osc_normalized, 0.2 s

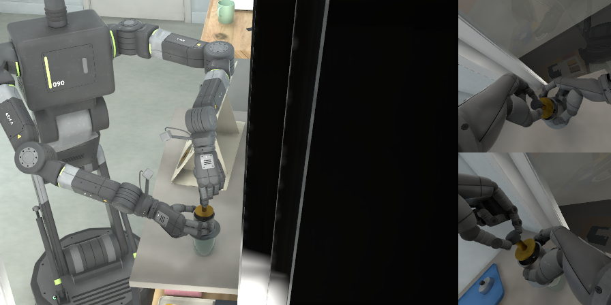R 621 200 131, 6 94 -34, 100 -7 0, 53, tips 15 13 124, 24 80 125, 7 81 125, -9 40 58, -21 40 52. L 621 201 203, 0 0 -100, -97 24 0, 10, tips 14 -30 124, 15 -64 125, 7 -45 63, -10 -43 56, -22 -41 51. Base. Camera 1769 -350 1311, -70 38 -60, 46 89 3

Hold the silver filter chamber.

[0.000, 0.005, 0.000, 0.000, 0.000, 0.000, 0.21, 0.000, 0.000, 0.000, 0.000, 0.000, 0.000, 0.000, 0.000, 0.000, -0.002, 0.008, -0.010, 0.000, 0.000, 0.000, 0.000, 0.000, 0.000, 0.000, 0.000, 0.000, 1.00, 0.000, 0.000, 0.000, 0.000, 0.000, 0.000, 0.000, 0.000, 0.000, 0.000, 0.000, 0.000, 0.000, 0.000, 0.000, 0.000, 0.000, 0.000]
